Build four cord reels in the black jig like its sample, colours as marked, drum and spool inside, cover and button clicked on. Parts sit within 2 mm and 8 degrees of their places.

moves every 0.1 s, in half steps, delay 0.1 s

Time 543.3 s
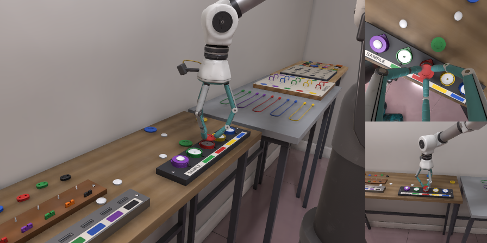C520 R522579443500600500558500581027t500482698i517510698m481510698e593455456

hold
hold
R500506496
R498514497
R499516498
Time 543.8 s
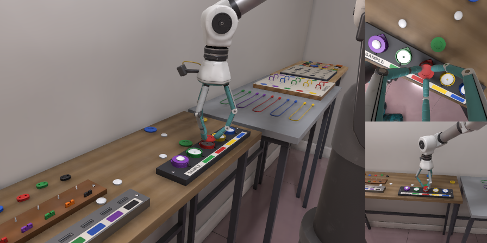C520 R521580443500600500558500581027t500482698i517510698m481510698e593455456

R499514498
R499514498
R501514497
R501516497
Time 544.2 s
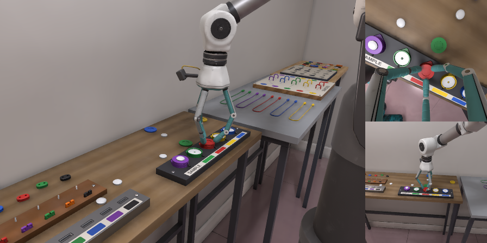C520 R521583443500600500558500581027t500482698i517510698m481510698e591457456

R501522497
R501528497
R502532499
hold
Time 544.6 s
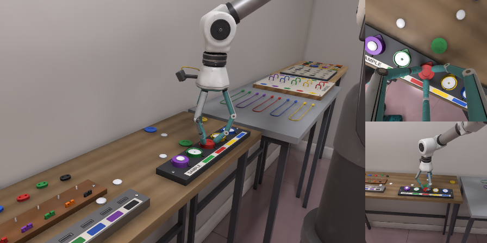C520 R521583443500600500558500581027t500483697i517511697m481511697e590457457

hold
hold
R504522500
R504514500t500504499i491493498m511493498
